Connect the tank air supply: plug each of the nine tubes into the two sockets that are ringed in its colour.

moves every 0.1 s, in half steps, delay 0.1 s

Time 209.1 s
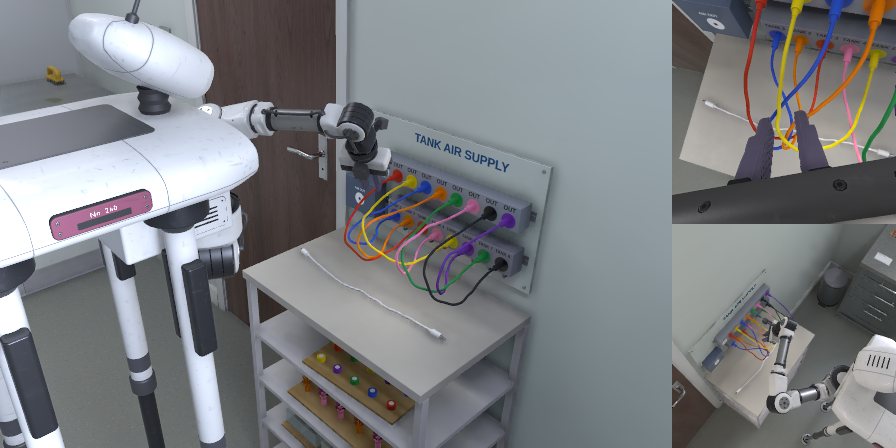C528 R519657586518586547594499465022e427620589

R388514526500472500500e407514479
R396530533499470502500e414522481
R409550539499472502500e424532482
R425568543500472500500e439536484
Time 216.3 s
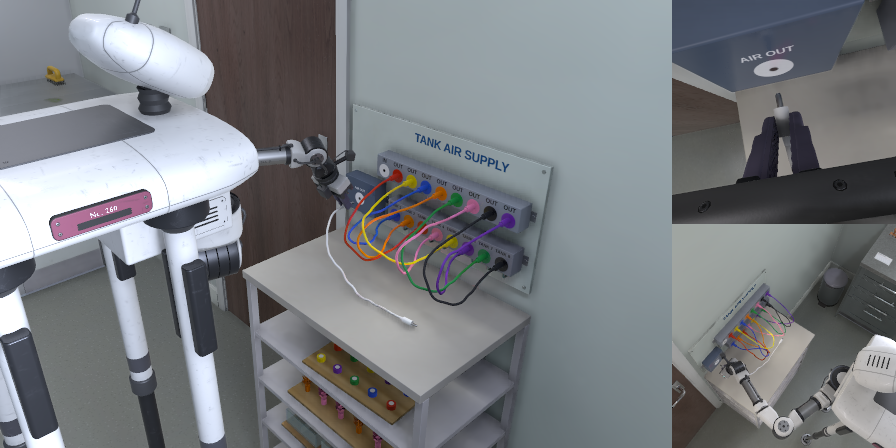C528 R509700648539586534567499425012e404647589

R508494507
hold
hold
R500500500
hold
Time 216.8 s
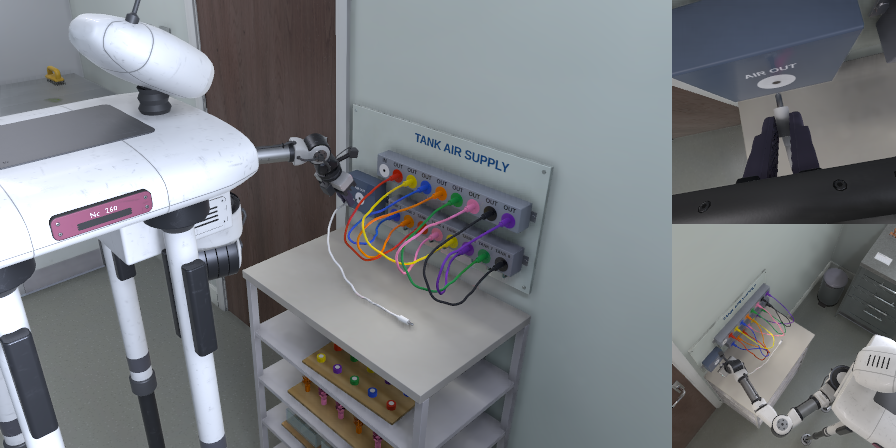C528 R510699649539585534567500426012e405647590

hold
R505500503
R511500509501502503500
R513500510
R513500510
R513500510501500498500
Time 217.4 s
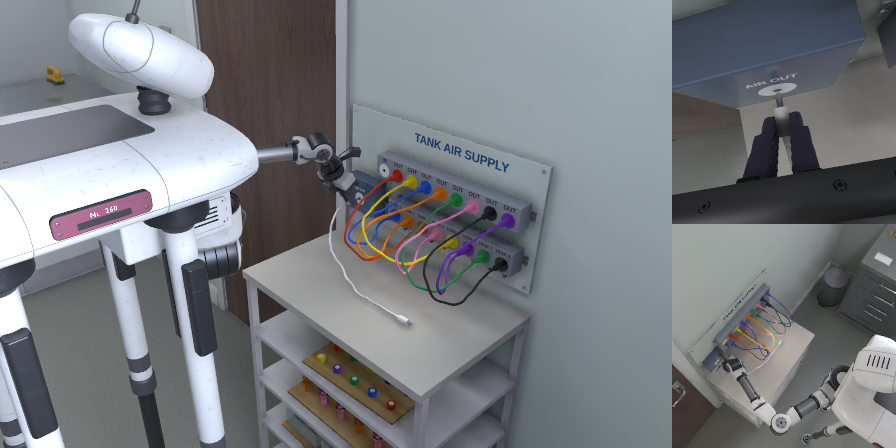C528 R512699650538586534566501425012e408647591

R513500513
R517500515502500497500
R518500516504500498500e516498505
R518500516505500496500
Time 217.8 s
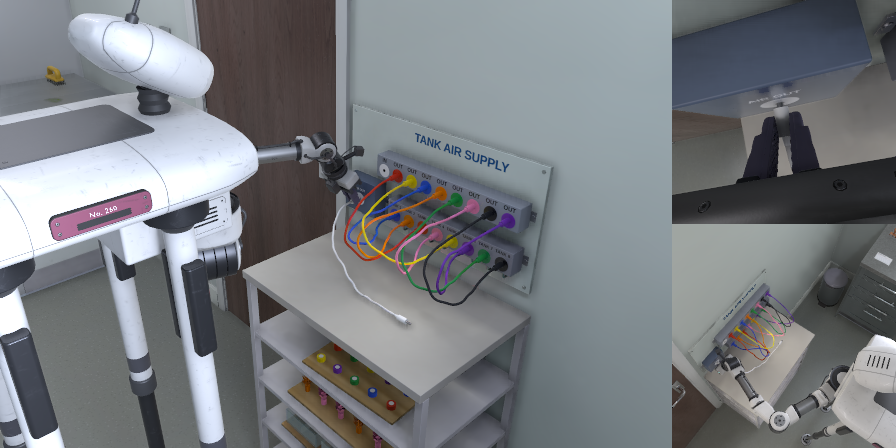C528 R514699652539585535566500425012e410648592

R517500515
R518500516
R519500519
R519500519506500494500
